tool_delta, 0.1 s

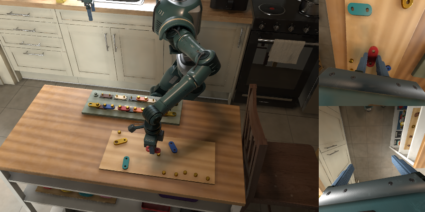R -406 774 1567, 0 100 0, 5 0 -100, 110. L -28 970 715, 0 100 -1, 22 1 98, 25. Base. Camera 1043, 0 71 71, 100 0 0

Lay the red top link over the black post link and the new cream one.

R500500500 L531546495499500499475 B500500500
